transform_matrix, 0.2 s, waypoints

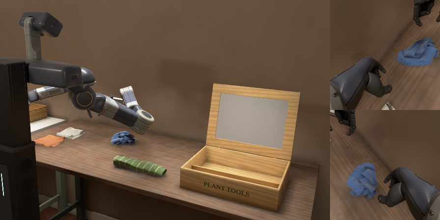R 602 -112 963, 7 3 -100, 93 35 8, 24, tips 15 20 124, 15 74 125, 6 43 74, -10 40 66, -21 39 60. L 609 149 965, 8 -3 -100, -91 41 -8, 24, tips 14 -19 124, 15 -74 125, 7 -44 74, -10 -40 66, -22 -39 59. Base. Camera -1007 -1174 1538, 86 44 -25, 46 -89 2
right matrix: -0.354 0.932 0.075 0.602 0.935 0.352 0.033 -0.112 0.005 0.082 -0.997 0.963; gripper: 0.024; thumb: 0.015 0.020 0.124; index: 0.015 0.074 0.125; middle: 0.006 0.043 0.074; ring: -0.010 0.040 0.066; little: -0.021 0.039 0.060
left matrix: -0.415 -0.906 0.077 0.609 -0.910 0.414 -0.033 0.149 -0.002 -0.084 -0.996 0.965; gripper: 0.024; thumb: 0.014 -0.019 0.124; index: 0.015 -0.074 0.125; middle: 0.007 -0.044 0.074; ring: -0.010 -0.040 0.066; little: -0.022 -0.039 0.059
base: 0.000 0.000 0.000

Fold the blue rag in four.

right matrix: -0.354 0.932 0.075 0.602 0.935 0.352 0.031 -0.112 0.002 0.081 -0.997 0.964; index: 0.015 0.075 0.125; little: -0.021 0.039 0.059
left matrix: -0.415 -0.907 0.077 0.609 -0.910 0.413 -0.036 0.149 0.001 -0.085 -0.996 0.965; thumb: 0.015 -0.019 0.124; little: -0.021 -0.039 0.059
base: 0.001 -0.031 0.001
